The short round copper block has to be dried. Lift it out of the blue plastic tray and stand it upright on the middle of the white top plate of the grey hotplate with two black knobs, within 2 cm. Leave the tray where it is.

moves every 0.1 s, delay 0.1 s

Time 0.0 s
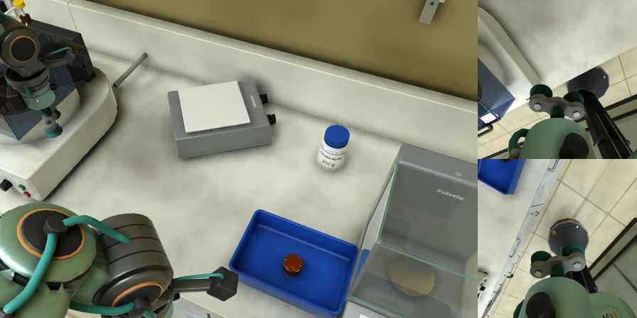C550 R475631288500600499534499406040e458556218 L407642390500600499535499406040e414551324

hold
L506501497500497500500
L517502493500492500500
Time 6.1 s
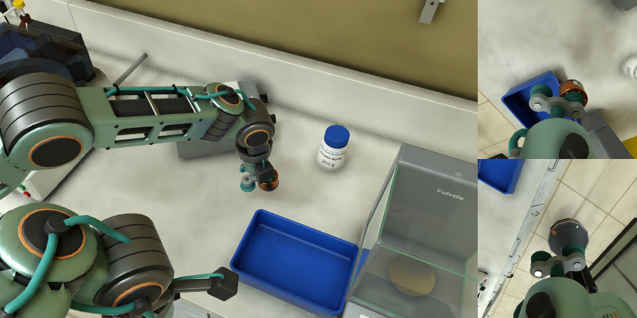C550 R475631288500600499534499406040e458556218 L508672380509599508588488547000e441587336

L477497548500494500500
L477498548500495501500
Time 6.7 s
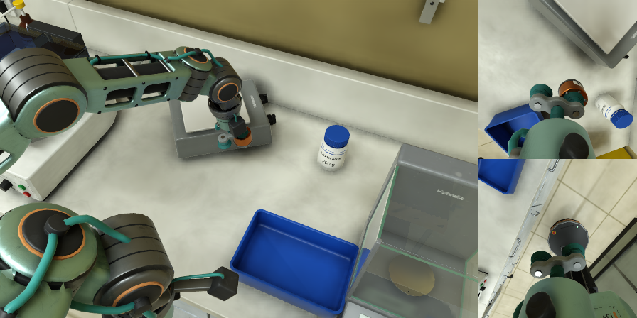C550 R475631288500600499534499406040e458556218 L494672411511599512581484557000e433590352

L477503547500495500500
L477504547500495500500
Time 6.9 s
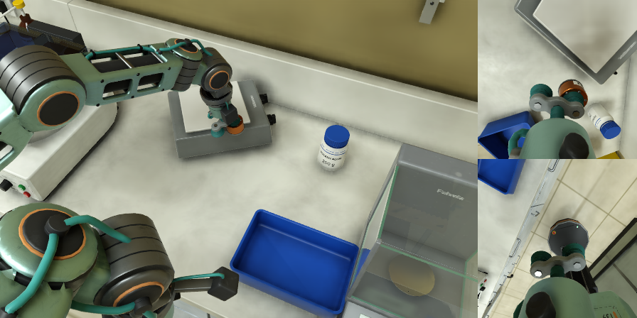C550 R475631288500600499534499406040e458556218 L489673421512598513578482560000e430593358

L478506546500495501500
L480507542500495501500
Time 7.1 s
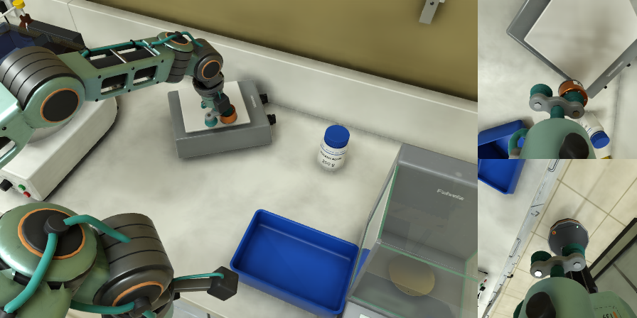C550 R475631288500600499534499406040e458556218 L485674431513598514576481562000e427597364

L483508536500495500500
L486509528500495500500
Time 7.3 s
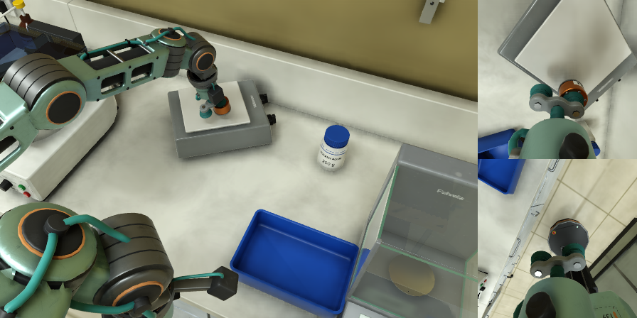C550 R475631288500600499534499406040e458556218 L481676440513598516573480565000e424604369

L488509521500496500500e490534514
L492507513
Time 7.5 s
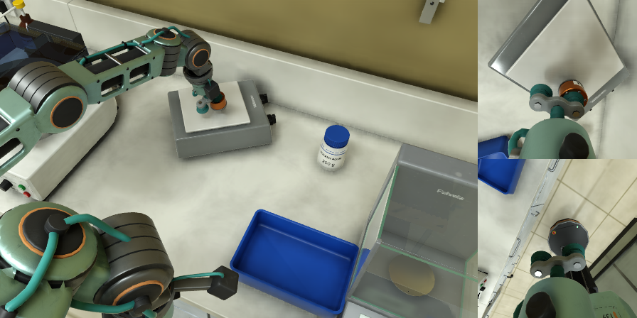C550 R475631288500600499534499406040e458556218 L478678446514598517571478567000e422610373

L495506506
L497503501
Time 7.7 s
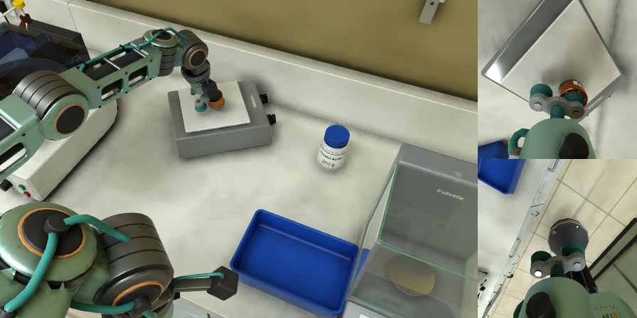C550 R475631288500600499534499406040e458556218 L477680449514597518570477568000e420616375

hold
hold
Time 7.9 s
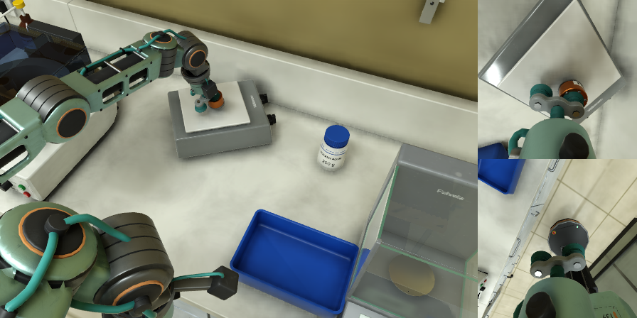C550 R475631288500600499534499406040e458556218 L477681450514597518570477568000e420619376

L497498496497500503500
L497498497
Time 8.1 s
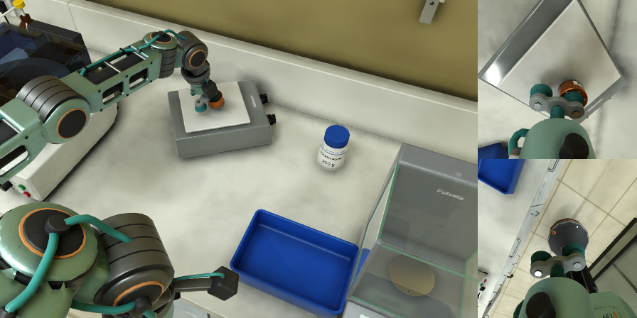C550 R475631288500600499534499406040e458556218 L477680449514597518570477568000e420620376

hold
hold
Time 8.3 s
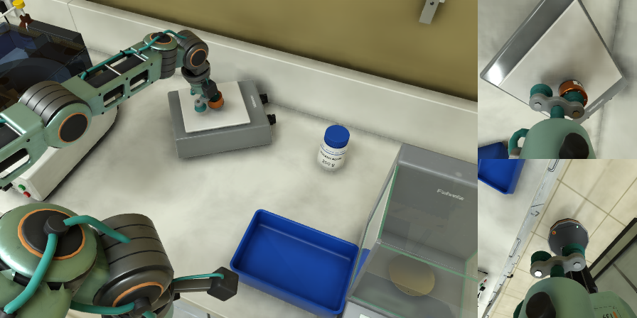C550 R475631288500600499534499406040e458556218 L477680449513598517570478568000e419623376

L498498496
hold
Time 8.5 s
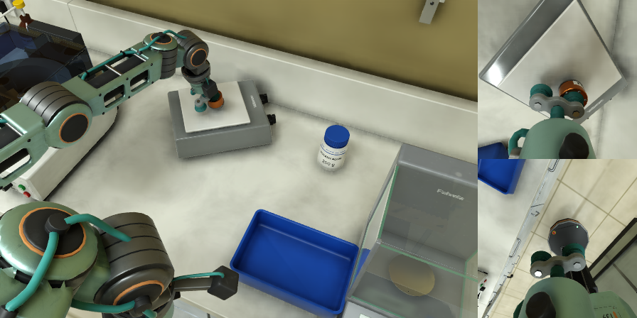C550 R475631288500600499534499406040e458556218 L477681450513598517570478568000e419623376

L497498496
L495499497498499502500
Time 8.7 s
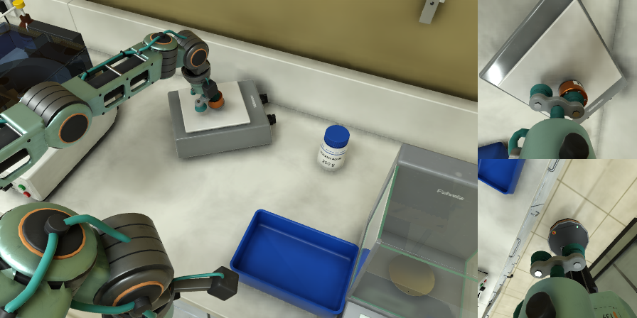C550 R475631288500600499534499406040e458556219 L477680449513598517570478568000e419623376

L493500498497499503500
L493499498
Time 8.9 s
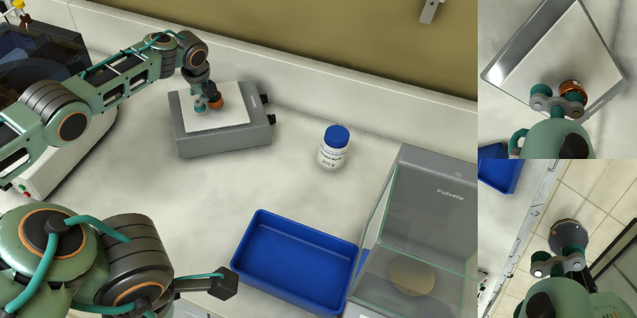C550 R475631288500600499534499406040e458556218 L476681449513598517570479568000e419622376

L493500498
L494500497498500503500
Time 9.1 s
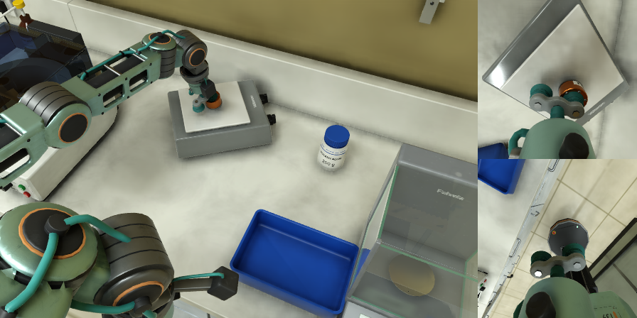C550 R475631288500600499534499406040e458556218 L475681450512598516570480569000e419623377

L494500497
L495501497
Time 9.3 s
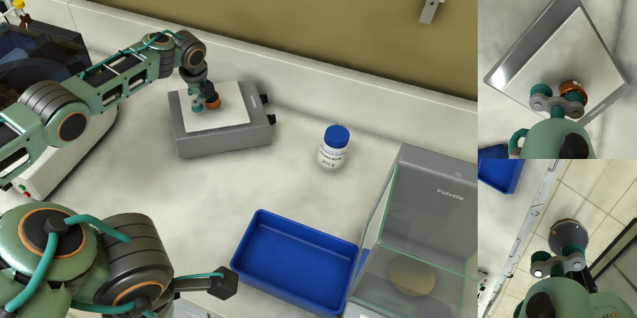C550 R475631288500600499534499406040e458556219 L474681450511598516570481569000e419623377

L495502497
L496502497
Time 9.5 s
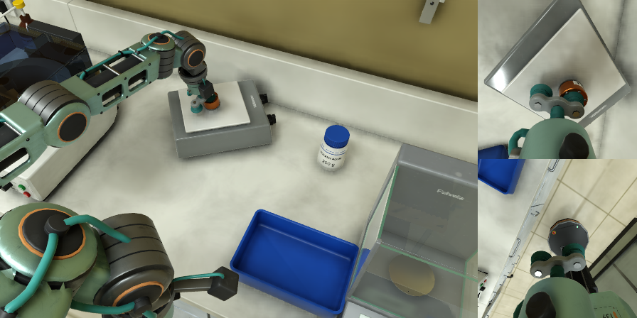C550 R475631288500600499534499406040e458556218 L474682450511598516570481569000e419623377

L498502497
L498503497
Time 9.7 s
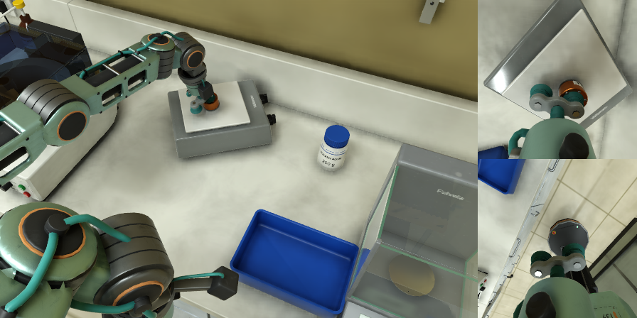C550 R475631288500600499534499406040e458556218 L474683450511598516570481569000e419622377

L500498499
hold
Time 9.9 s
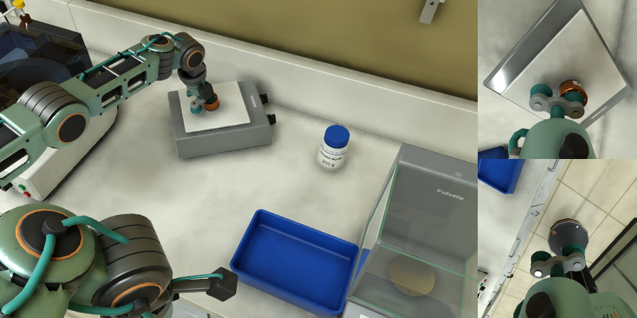C550 R474631287500600499534499406040e458556219 L474683450512598516570480569000e418624377

hold
L497499497
